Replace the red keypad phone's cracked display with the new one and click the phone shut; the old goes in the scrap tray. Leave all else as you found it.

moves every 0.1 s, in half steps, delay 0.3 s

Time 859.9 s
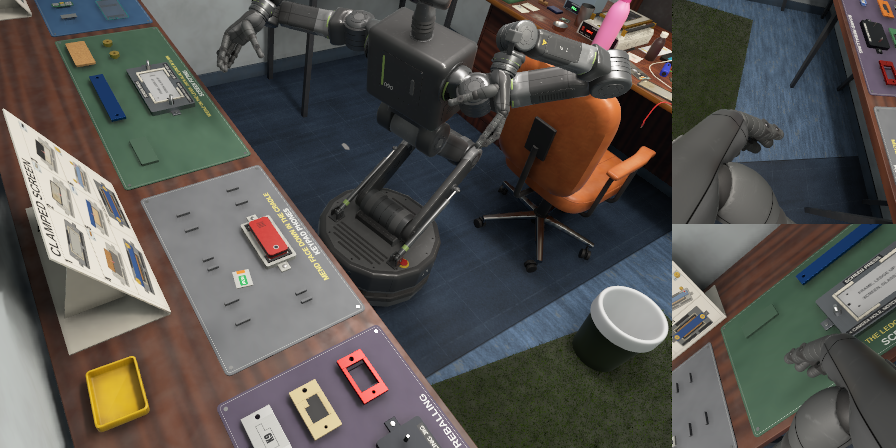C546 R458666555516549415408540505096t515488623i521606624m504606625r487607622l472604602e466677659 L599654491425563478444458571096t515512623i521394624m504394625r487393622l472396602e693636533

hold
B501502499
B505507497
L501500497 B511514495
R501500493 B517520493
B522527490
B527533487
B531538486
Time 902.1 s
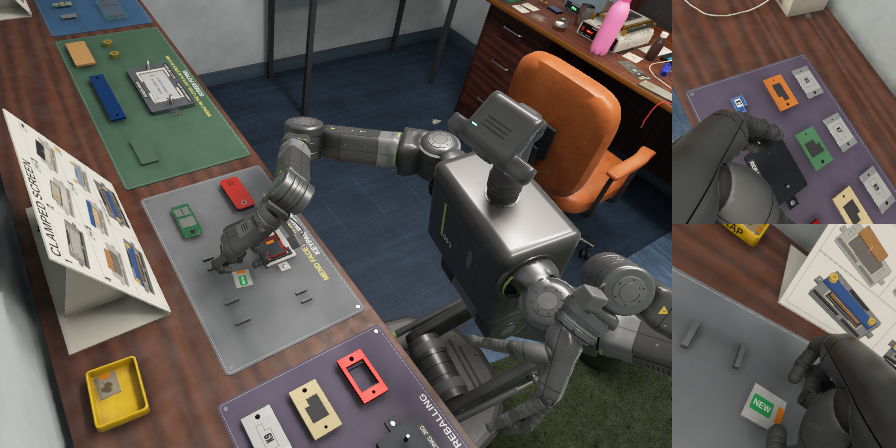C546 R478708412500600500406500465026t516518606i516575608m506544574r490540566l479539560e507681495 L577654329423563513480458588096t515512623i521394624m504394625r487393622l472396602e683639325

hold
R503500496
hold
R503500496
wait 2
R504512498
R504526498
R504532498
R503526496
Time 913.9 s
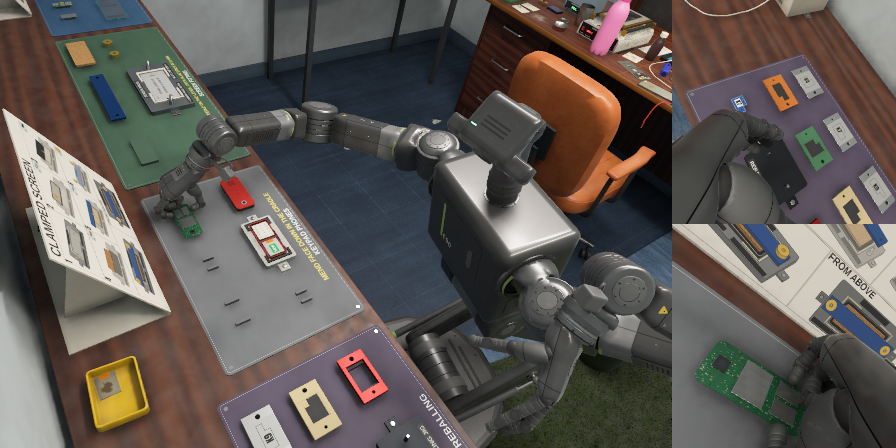C546 R436714454500600500415499448024t516520607i517574608m506544574r490540566l479539559e516683518 L577654330423563513480458588096t515512623i521394624m504394625r487393622l472396602e683639325

Rt500503499i500496499m500500497r500500497l500500497
Rt500504499m500500497r500500497
Ri501495499m500500497r500500497l501501498
Rm500500497r500500497l501501498
R504498500
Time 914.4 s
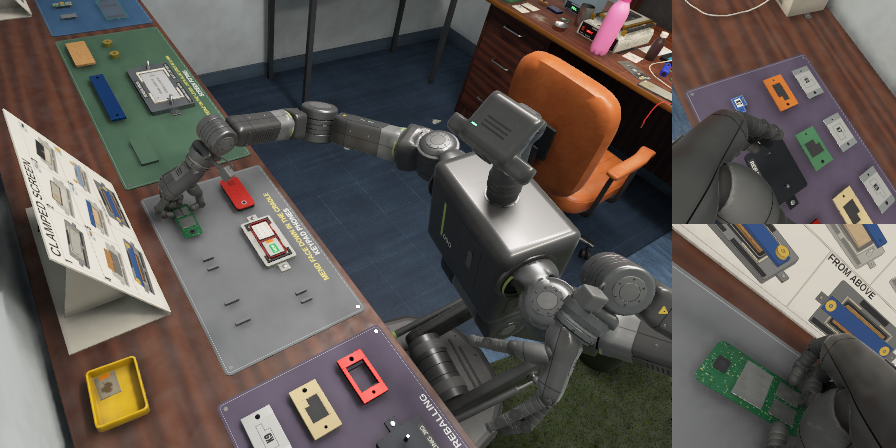C546 R436714454500600500415499448023t517520606i517572607m506544571r490540563l479540557e516683517 L577654330423563513480458588096t515512623i521394624m504394625r487393622l472396602e683639325

R504490498m500500497r500501498l500500498
R503480496
R507458497
R518446496m500501499r499501499l500501499
R540456490
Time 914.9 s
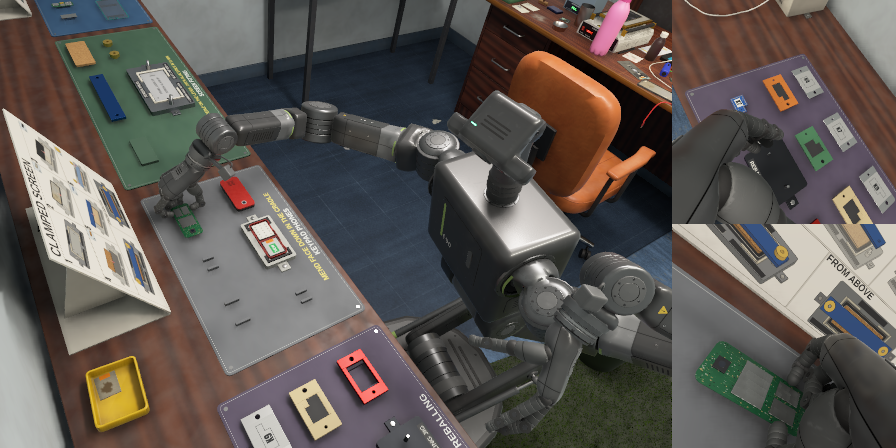C546 R436713454500600500415500448022t516521606i517572608m506544566r491541559l479540554e516682517 L577654330423563513480458588096t515512623i521394624m504394625r487393622l472396602e683639325

R564476486e514494525
R586490482e521498535
R600496478500498500500e523502535
R608502476
R608500476501498497500
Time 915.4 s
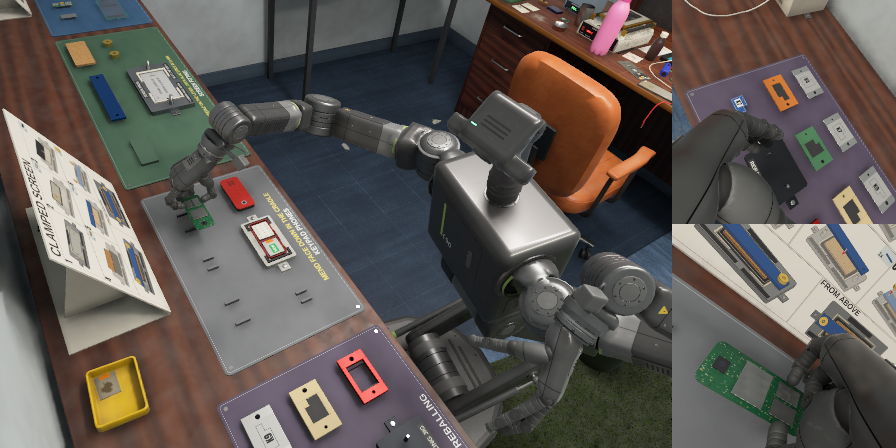C546 R446703452499600500415499448023t516521606i517572608m506545565r490542558l478541552e517679520 L577654330423563513480458588096t515512623i521394624m504394625r487393622l472396602e683639325

R606500477
R602500477
R582502482
R559506485499498498500
R533514491
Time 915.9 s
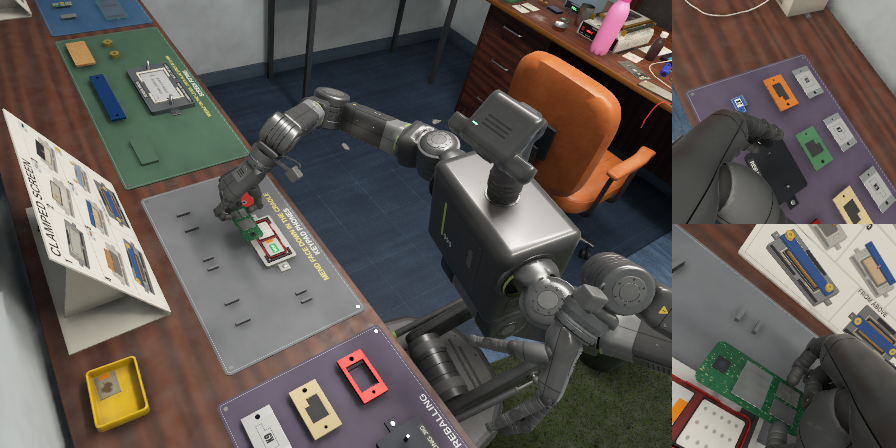C546 R474703446499600500415499447023t516521606i517572608m506545565r490542558l478541552e522679529 L577654330423563513480458588096t515512623i521394624m504394625r487393622l472396602e683639325

R514520496
R505516497
hold
hold
hold
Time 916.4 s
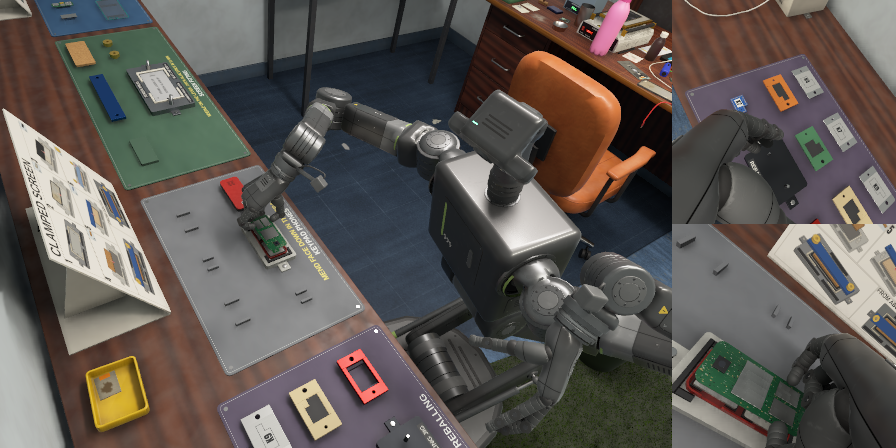C546 R485707444500600500416500446023t516521606i517572608m506545565r490542558l478541552e524680530 L577654330423563513480458588096t515512623i521394624m504394625r487393622l472396602e683639325

R502508499494502507500
R502518499491504513500
R504518500492504511500
R504512498494502507500
R503508496497500504500
R503504496
